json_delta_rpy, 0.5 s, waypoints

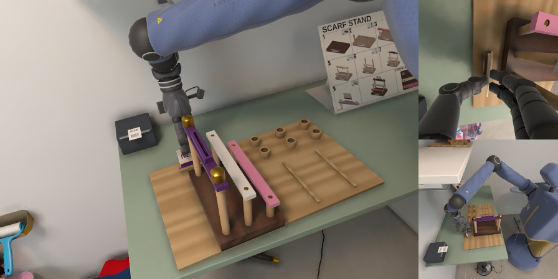R 746 209 80, -23 -5 -97, -96 -17 23, 0, tips 0 -12 176, 15 10 178, -15 10 178. Base. Camera 90 203 607, 78 -7 -62, -19 -97 -12

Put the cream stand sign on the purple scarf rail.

{"arm": {"position": {"x": -4.1, "y": 31.5, "z": 26.4}, "rotation": {"roll": 0.1, "pitch": 0.0, "yaw": 1.5}, "thumb": {"thumb_x": 0.0, "thumb_y": 10.0, "thumb_z": -4.5}, "index": {"index_x": 0.0, "index_y": -7.6, "index_z": -2.9}, "middle": {"middle_x": 0.0, "middle_y": -8.6, "middle_z": -3.6}}, "base": {"forward": -0.1, "left": 0.0, "turn_left": 0.0}}
